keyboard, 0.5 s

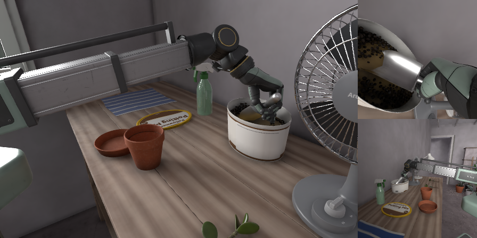R 220 266 571, 6 93 -37, 99 0 16, 0, tips 17 54 118, 21 63 128, 5 35 114, -8 25 98. Camera 390, -2 41 91, 100 6 0

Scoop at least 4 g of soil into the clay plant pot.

-
